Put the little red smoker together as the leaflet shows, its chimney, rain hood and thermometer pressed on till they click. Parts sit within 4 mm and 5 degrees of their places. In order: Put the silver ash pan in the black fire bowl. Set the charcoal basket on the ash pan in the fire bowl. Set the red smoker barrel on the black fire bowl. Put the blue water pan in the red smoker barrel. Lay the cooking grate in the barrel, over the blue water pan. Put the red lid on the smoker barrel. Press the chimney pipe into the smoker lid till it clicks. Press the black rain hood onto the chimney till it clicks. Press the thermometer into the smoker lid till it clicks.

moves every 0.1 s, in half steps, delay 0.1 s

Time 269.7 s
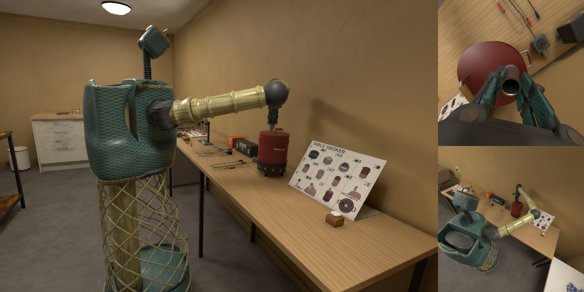C514 R591548624501600500552499586032e563503508

hold
R500526500
R500518500
R500510500
R500502500
R501498502
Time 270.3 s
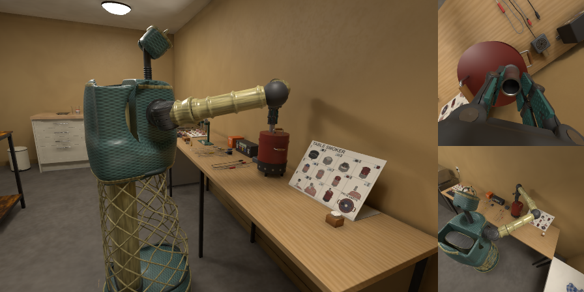C514 R591548624501600500552499586032e563502508

R501496502
hold
hold
hold
R499496503500500500540
R499496503500500500540
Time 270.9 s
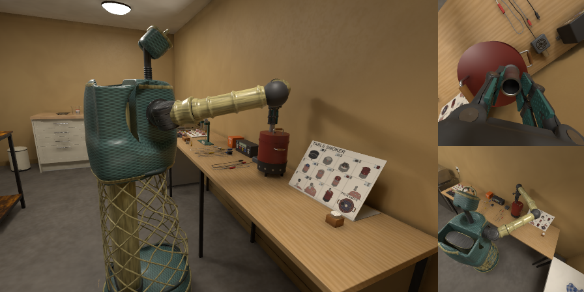C514 R591548624500600500552500586032e563502508

R498496501498500501540
R498500501498500501532
hold
hold
R498492501
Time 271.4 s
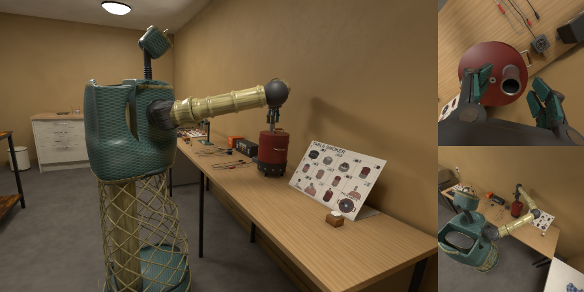C514 R591547625500600500552500586078e563502509

R497480499e500500500
R496460501e498494501
R496440506
R483442525
R462470557e501480546
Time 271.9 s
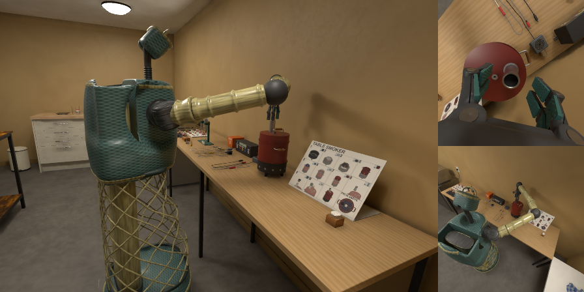C514 R591538625500600500552500586078e562497511

R449506580e505496559
R445536586e507506565
R447552581e507512563
R448560577e505512566
R448562579e505518564
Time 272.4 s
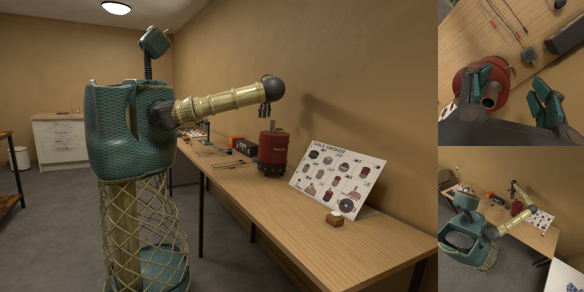C514 R578544645500600499552500586078e564498529

R450564578e503520566
R450566576e501522567
R451566574e500524568
R451566574e498526568
R452566575502500499500e495528573
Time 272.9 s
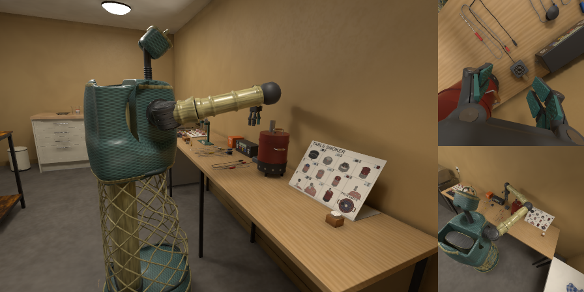C514 R564561666500600499552501586078e563504548

R450566576e493530572
R451568574e490530571
R452568571e488532576
R452568571e485534575
R451568574e481536576
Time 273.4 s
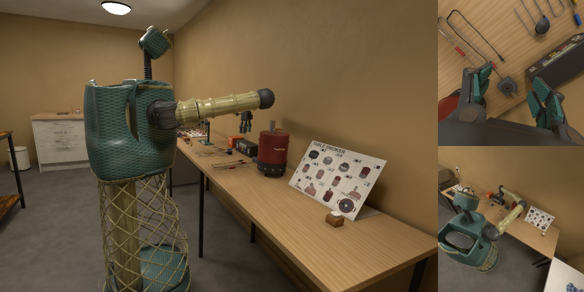C514 R551579685500600499552501585078e560512568

R451570574e477538577
R453570573e474538579
R453570573e471538575
R454570570e468540574
R454570570e464544575
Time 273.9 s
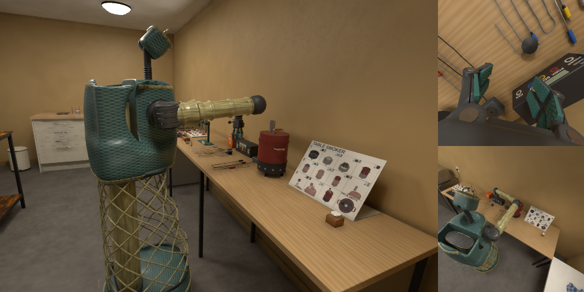C514 R538598705500600499552501586078e552523590

R458566563e465544567
R465556552e472536556
R477544537e477528537
R485532524
R492520513
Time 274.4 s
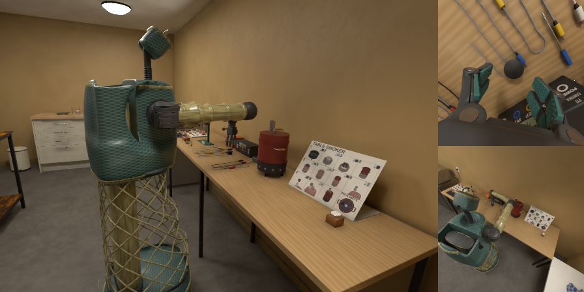C514 R529613719500600499552500585078e545532603

R496512506
R499504503
hold
hold
R500498500500502500500
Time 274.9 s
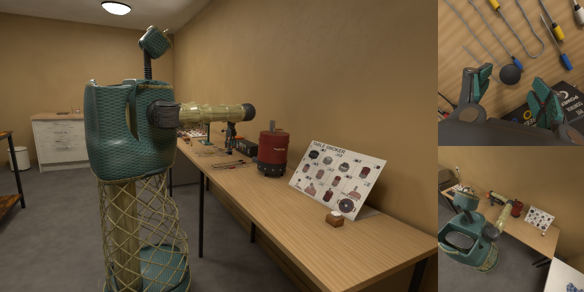C514 R528616720500600500552500586078e544533604

hold
R500500500
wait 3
R501500497
hold
hold
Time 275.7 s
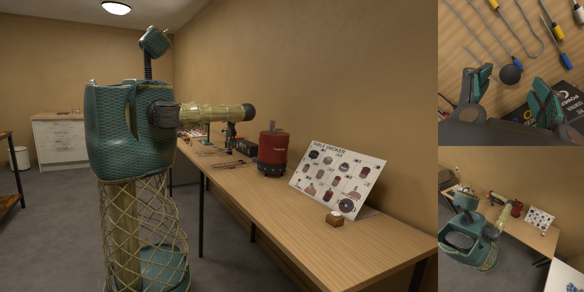C514 R528616720500600500553500585078e544533604

hold
R498508501
R497516499
R497526499
R500532500
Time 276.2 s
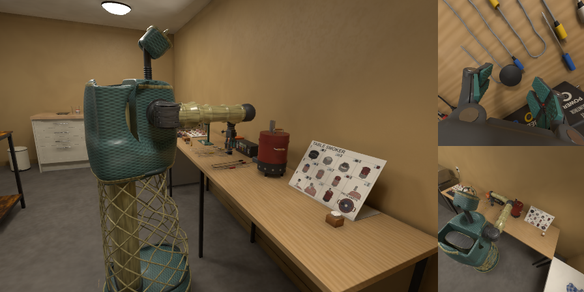C514 R528619720500600500553500585078e544534604

R500536500e498526501
R500532500e499526498
R500524500
R498516501
R498510501
